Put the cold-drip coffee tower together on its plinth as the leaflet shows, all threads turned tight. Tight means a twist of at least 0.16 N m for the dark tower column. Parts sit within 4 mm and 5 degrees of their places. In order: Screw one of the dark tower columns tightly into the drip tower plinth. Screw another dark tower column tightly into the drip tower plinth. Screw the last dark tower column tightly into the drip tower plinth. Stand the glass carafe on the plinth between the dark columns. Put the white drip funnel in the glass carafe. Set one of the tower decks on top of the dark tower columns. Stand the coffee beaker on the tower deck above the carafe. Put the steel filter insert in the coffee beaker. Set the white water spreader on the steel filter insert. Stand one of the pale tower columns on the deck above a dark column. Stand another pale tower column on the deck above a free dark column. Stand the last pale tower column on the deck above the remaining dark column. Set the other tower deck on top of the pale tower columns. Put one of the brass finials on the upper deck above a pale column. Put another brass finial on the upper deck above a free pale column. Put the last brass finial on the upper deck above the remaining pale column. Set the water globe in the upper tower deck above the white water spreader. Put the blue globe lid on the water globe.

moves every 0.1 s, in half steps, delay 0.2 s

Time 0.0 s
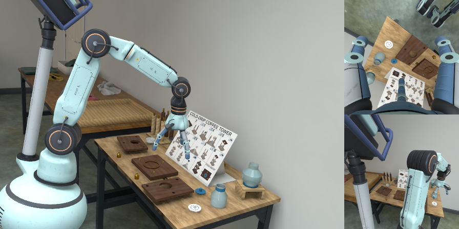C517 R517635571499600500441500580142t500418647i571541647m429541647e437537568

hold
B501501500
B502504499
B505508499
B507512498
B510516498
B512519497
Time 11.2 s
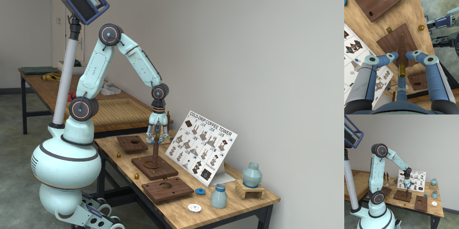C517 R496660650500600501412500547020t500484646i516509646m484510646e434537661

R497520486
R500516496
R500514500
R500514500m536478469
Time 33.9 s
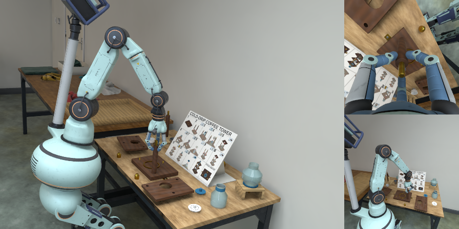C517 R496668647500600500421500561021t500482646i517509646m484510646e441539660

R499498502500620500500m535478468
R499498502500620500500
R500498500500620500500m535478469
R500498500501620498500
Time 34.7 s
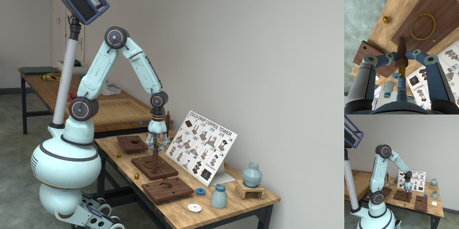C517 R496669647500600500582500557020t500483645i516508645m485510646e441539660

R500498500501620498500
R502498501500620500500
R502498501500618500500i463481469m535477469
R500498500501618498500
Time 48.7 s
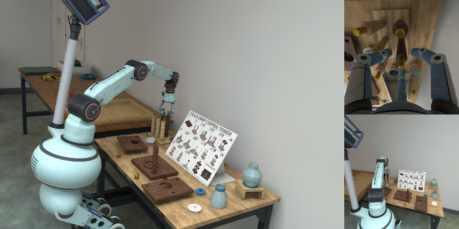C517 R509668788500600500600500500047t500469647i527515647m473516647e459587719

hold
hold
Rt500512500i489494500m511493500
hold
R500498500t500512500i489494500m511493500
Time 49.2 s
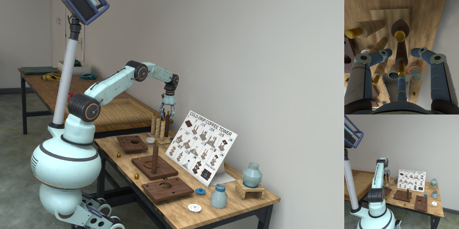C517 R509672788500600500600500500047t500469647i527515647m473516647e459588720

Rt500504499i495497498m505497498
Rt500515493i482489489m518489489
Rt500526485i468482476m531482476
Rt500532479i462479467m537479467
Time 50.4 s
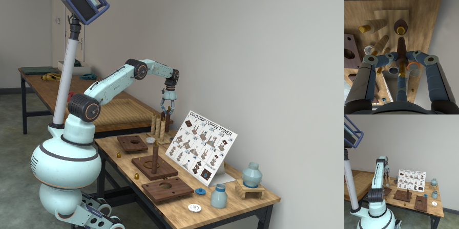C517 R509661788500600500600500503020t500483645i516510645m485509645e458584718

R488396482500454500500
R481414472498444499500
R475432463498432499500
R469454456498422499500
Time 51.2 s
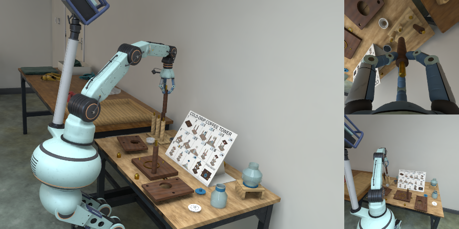C517 R502627778501600500571499570020t500483645i516510645m485509645e450562705

R444540408497394501500
R445546400497392501500
R451548396497392501500
R459548393497396501500m537480469
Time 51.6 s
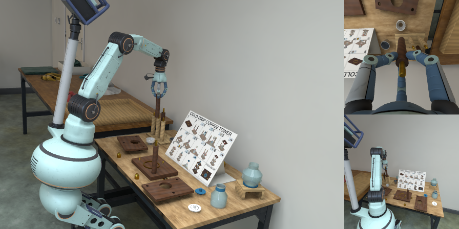C517 R490632758501600500491500600020t500483645i516510645m485509645e440547690

R465548389498400499500
R472548388498406499500
R476548388497416501500
R482546385497426501500
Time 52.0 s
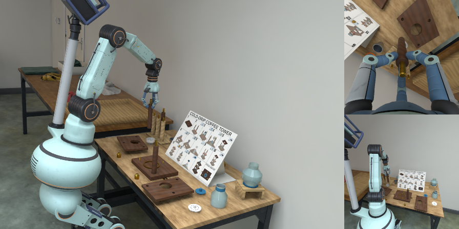C517 R481642735501600501423500564020t500483645i516510645m485509645e432538675

R488544386498438499500
R492544388498450499500
R493546388498460499500
R495538404498470499500
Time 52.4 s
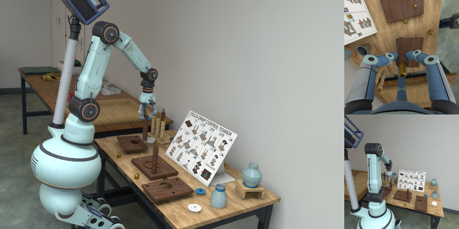C517 R477653710500600501401500514020t500483645i516510645m485509645e425535666

R496528429496480498500
R498516458496490498500
hold
R501500498
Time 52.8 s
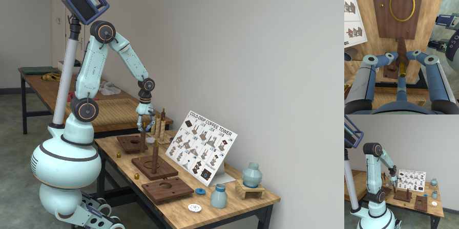C517 R476661689500600501400500490020t500483645i516510645m485509645e423534663

hold
hold
R496502489
R492504479
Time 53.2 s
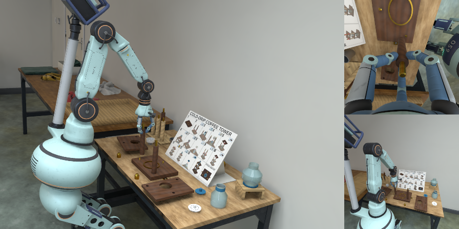C517 R476662687501600500401501489020t500483645i516510645m485509645e423534663

R489504476
R490506478
R495508487
R498512495
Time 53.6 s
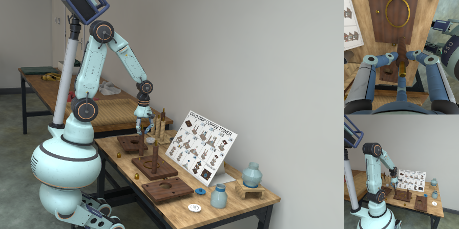C517 R475663683501600500401501489020t500483645i516510645m485509645e422534663

R498514499
R500514500
R502514501
R504512502
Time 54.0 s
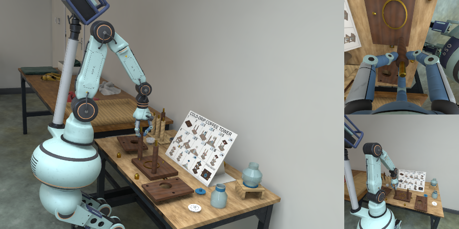C517 R474665682501600500401501489020t500483645i516510645m485509645e423534663

R503508503
Rm537479468
hold
hold
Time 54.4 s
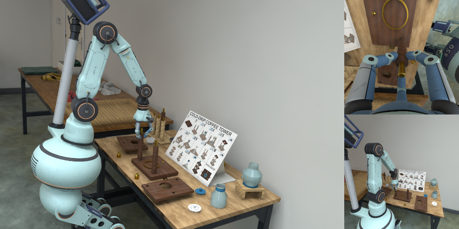C517 R475667682500600500401500489020t500483645i516510645m485509645e426535664

R498502499502548501500
R498502499502598501500
R500504500500618500500
R500504500500620500500
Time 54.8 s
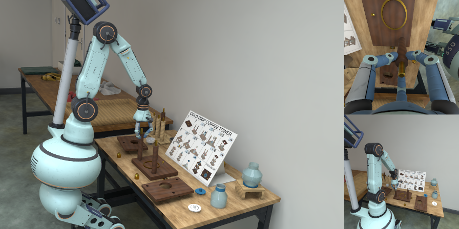C517 R475667682500600500400500503020t500483645i516509645m485509645e426535664

R498502499502620501500
R498504499502620501500
R498504499500620500500
R500502500500620500500
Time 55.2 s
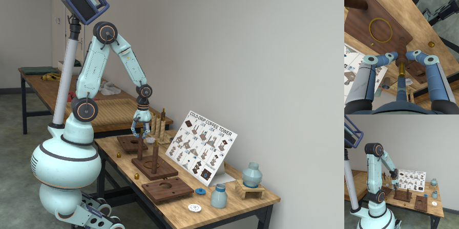C517 R475667682500600500439500580020t500483645i516509645m485509645e426535664

R500504500502620501500
R500504500502622501500
R499504502500622500500
R499504502500620500500
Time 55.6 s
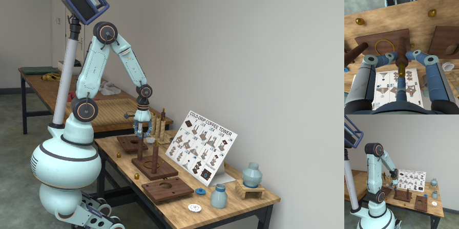C517 R475668682500600500513500599020t500483645i516509645m485509645e426535664

R500504500502620501500
R500504500502620501500
R500504500500620500500
R500504500500620500500
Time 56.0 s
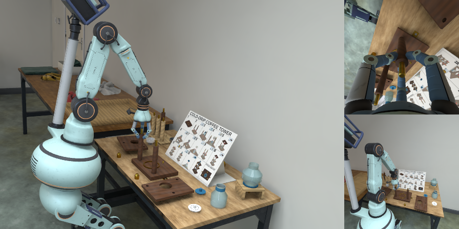C517 R475668682500600500591500541020t500483645i516509645m485509645e426535664

R500504500500622500500
R500504500500622500500
R500504500501622498500
R500504500503622499500
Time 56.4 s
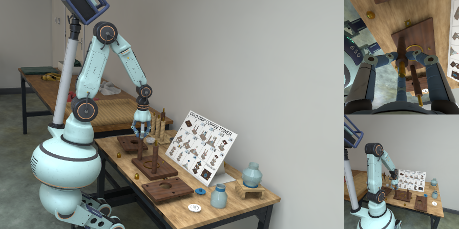C517 R474668682500600500589500455020t500483645i516509645m485509645e426535664

R500504500502620501500
R500504500502620501500
R500504500500620500500
R501504498500622500500
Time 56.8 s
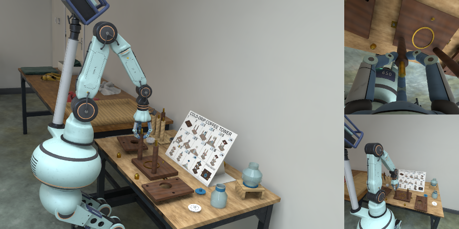C517 R474668682500600500530500405020t500483645i516509645m485509645e426535664

R501504498502622501500
R500504500502612501500
R500504500500572500500
R500504500500526500500
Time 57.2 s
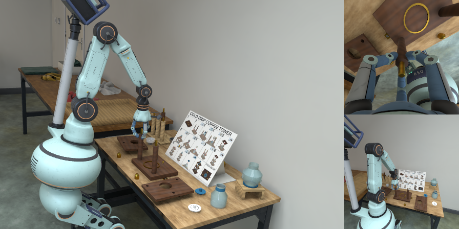C517 R475668682500600500436500423020t500483645i516509645m485508645e426535664

hold
hold
R500504500500498500500t500516492i478488487m521488487
R498504499500496500500t500499500i499500500m501500500
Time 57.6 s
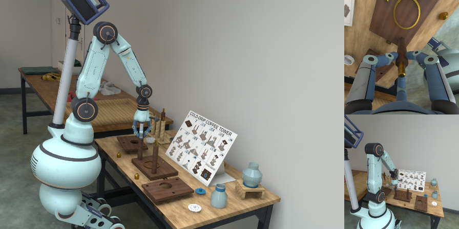C517 R475668682500600500415500447020t500483645i516509645m485509645e426535664

R498504499500494500500t500498500i502501500m499501500
R500504500500486500500t500496500i503502500m497502500
R500504500500448500500t500497500i503502500m497502500
R500500500500406500500
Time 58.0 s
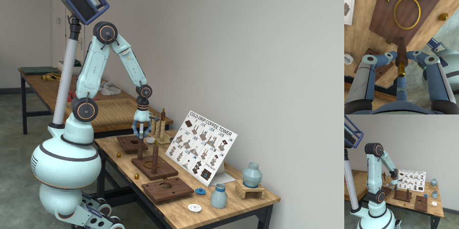C517 R474668682500600500417500445024t500480646i517510646m483509646e426535664

R500498500498386499500i502501500m498502500
R500500500498382499500t500498500i502501500m498502500
R500500500500382500500t500497501m498502501
R501500498500384500500i502501501m498501501
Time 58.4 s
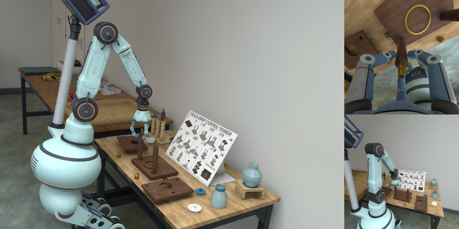C517 R475668682500600500462500408030t500477646i520512646m480511646e426535664

R500498500500382500500
R500498500500382500500t500499500
R500500500498382499500
R500500500498380499500
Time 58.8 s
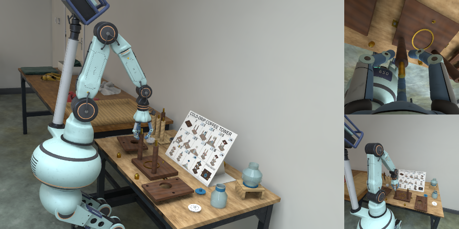C517 R474668682500600500548500412035t500475647i522513646m478513647e426535664

R500500500500382500500
R500500500500382500500
R500500500498382499500
R502500501498380499500
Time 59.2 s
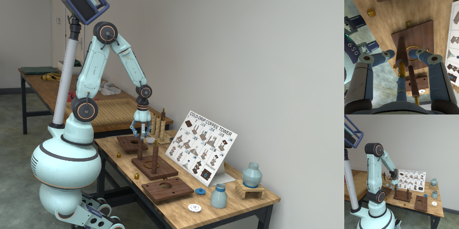C517 R474668682500600500598500482036t500474646i522513647m478513647e426535664

R500500500500382500500
R500500500499382502500
R500498500498382499500
R500498500498380499500
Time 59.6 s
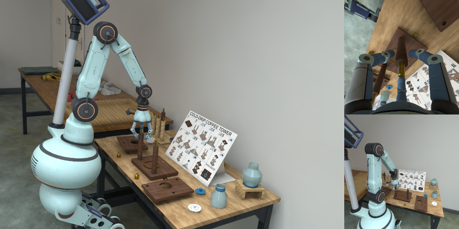C517 R475668682500600501575499566036t500474646i522513647m478513647e426535664

R500500500498382499500
R500500500498382499500
R500500500500384500500
R500500500500382500500
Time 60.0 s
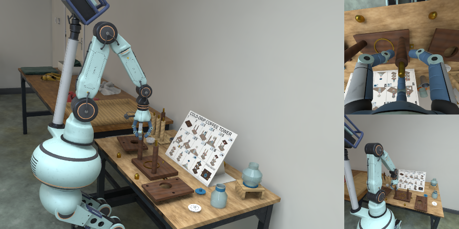C517 R475668682500600500496500600036t500474646i522513647m478513647e426535664

R500500500498382499500
R500500500498382499500
R500500500498382499500
R500500500500390500500
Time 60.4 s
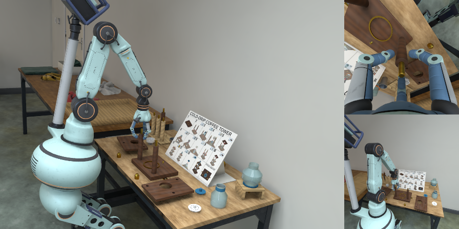C517 R475668682500600500427500568036t500474646i522513647m478513647e426535664

R500500500500432500500
hold
R500500500500496500500
hold
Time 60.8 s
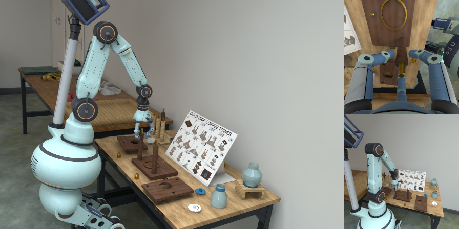C517 R475668682500600500400500491036t500474646i522513647m478513647e426535664

hold
R500500500500498500500t500505500i495497500m505497500
Rt500512500i490494500m510494500
Rt500507500i495496500m505497500
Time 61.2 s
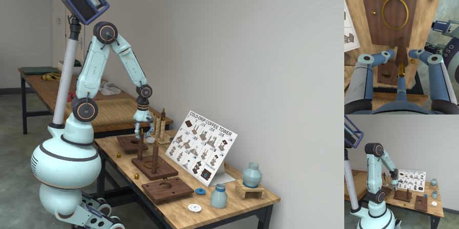C517 R475668682500600500401500488036t500474646i522513647m478513647e426535664

R500500500500510500500t500509496i488493494m512493494
R500500500500552500500t500519489i474485482m526485482
R500500500500596500500t500529480i463479468m536479468
R500498500500616500500t500530480i463479467m537478467
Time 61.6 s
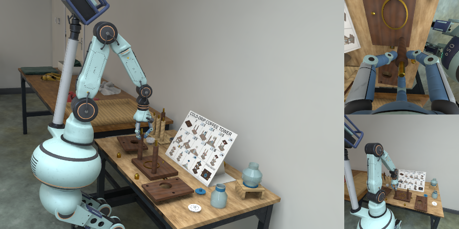C517 R475668682500600500400500496022t500481646i517509647m484510647e426535664

R500498500502618501500i463480467
R500498500502618501500
R500496500500618500500
R499496502500620500500i463480468
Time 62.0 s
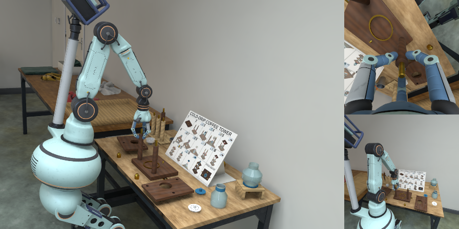C517 R475668682500600500431500572020t500483645i516509646m485509646e426535664

R499498502502620501500
R500498500502618501500
R500496500500620500500
R499496502500620500500
